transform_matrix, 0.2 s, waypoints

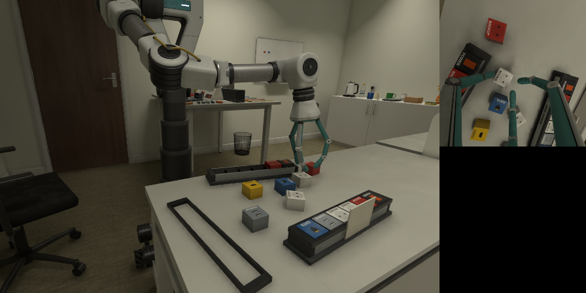R 494 283 76, 13 14 -98, 98 -15 11, 49, tips 0 -53 200, 17 10 199, -17 10 200. Camera 964 -264 337, -85 43 -29, 44 90 2
matrix: 0.129 0.984 0.127 0.494 0.979 -0.146 0.141 0.283 0.157 0.106 -0.982 0.076; gripper: 0.049; thumb: 0.000 -0.053 0.200; index: 0.017 0.010 0.199; middle: -0.017 0.010 0.200

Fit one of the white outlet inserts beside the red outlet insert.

matrix: 0.144 0.990 0.013 0.493 0.989 -0.144 0.018 0.281 0.020 0.011 -1.000 0.055; thumb: 0.000 -0.054 0.200; index: 0.017 0.009 0.199
